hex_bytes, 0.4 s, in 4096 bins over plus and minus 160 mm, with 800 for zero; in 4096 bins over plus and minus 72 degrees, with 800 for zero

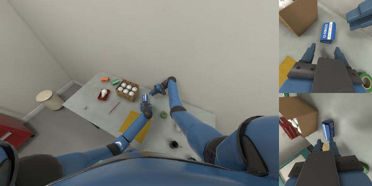R 117 731 528, -69 71 -10, 72 70 1, 27. L 54 776 438, -1 68 73, 100 0 1, 66. Base. Camera 832, 0 80 59, 100 0 0

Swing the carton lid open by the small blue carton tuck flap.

80583F8AF800800800B737E280B9CC7F780080A543800800800
